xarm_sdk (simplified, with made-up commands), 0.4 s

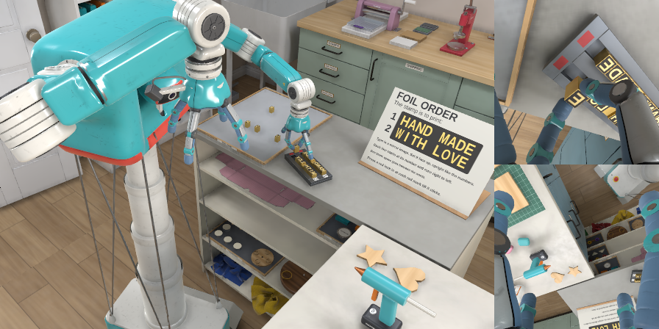R 381 -300 524, 0 0 -100, 0 100 0, 126, tips 0 -73 123, 72 0 123, 0 72 123, -72 0 123. L 385 369 70, 0 0 -100, 66 75 0, 14, tips 0 13 124, 90 0 114, 0 -15 124, -90 0 114. Base. Camera 699 -923 990, -29 74 -61, 93 36 1
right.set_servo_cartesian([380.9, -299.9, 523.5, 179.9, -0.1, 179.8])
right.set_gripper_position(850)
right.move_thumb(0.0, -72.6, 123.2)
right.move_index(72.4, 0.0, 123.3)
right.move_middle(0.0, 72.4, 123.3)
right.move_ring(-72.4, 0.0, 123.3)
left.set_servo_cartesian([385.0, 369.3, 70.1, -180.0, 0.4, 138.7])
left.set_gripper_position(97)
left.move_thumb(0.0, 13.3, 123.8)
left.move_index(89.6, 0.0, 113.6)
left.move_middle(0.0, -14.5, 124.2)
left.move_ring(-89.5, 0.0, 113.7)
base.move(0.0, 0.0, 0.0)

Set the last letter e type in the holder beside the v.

right.set_servo_cartesian([380.6, -299.8, 523.6, 179.9, -0.1, 179.9])
right.move_ring(-72.3, 0.0, 123.3)
left.set_servo_cartesian([388.3, 364.5, 62.8, -179.8, 0.3, 138.0])
left.set_gripper_position(1)
left.move_thumb(0.0, 9.3, 122.4)
left.move_index(89.8, 0.0, 113.3)
left.move_middle(0.0, -8.6, 121.5)
left.move_ring(-89.7, 0.0, 113.4)
base.move(0.1, 0.2, 0.0)
